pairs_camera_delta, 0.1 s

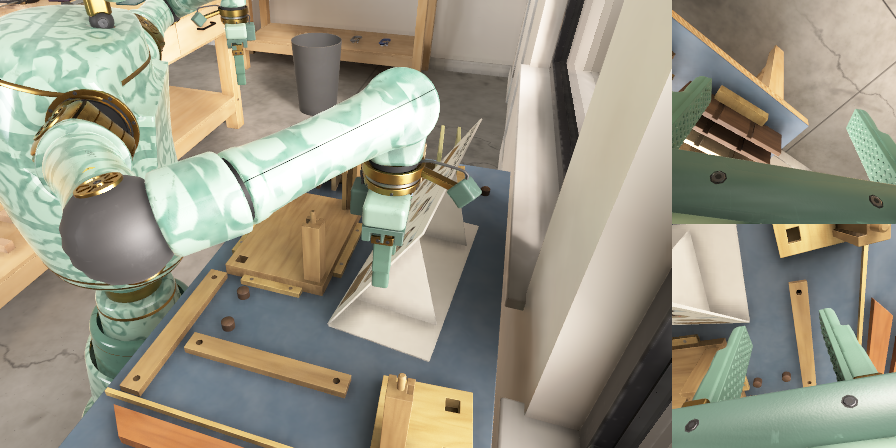R 63 48 627, -1 80 60, -23 58 -78, 56. L -241 -384 1216, 0 80 60, -19 -59 79, 110. Base. Camera 682, 0 -80 -60

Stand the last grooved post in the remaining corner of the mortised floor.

R: position x=+7 y=+44 z=-37 rotation rx=-0.6 ry=+0.0 rz=+0.2 | L: position x=+0 y=+0 z=+1 | base forward=+0 left=+0 turn_left=+0.0
